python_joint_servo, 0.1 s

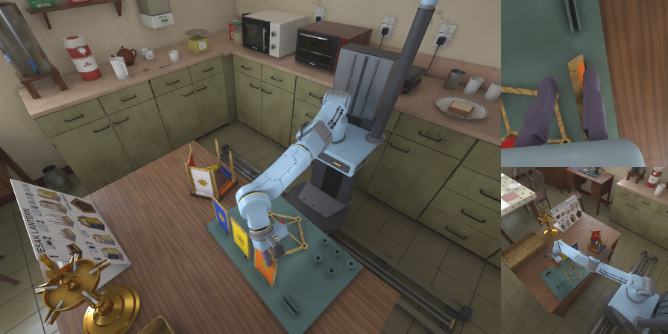R joints -23 76 -44 31 48 86 63, 790 266 165, 15 48 -86, 99 -9 13, 28. Torso joints 538. Base. Camera 1033 474 843, -48 -54 -69, -73 69 -3
arm.servo_j([-0.409, 1.320, -0.762, 0.550, 0.832, 1.503, 1.101])
arm.gripper.move(0.028)
torso.move(0.538)
base.move(0.000, 0.000, 0.000)

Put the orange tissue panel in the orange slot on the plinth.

arm.servo_j([-0.404, 1.325, -0.762, 0.535, 0.807, 1.558, 1.109])
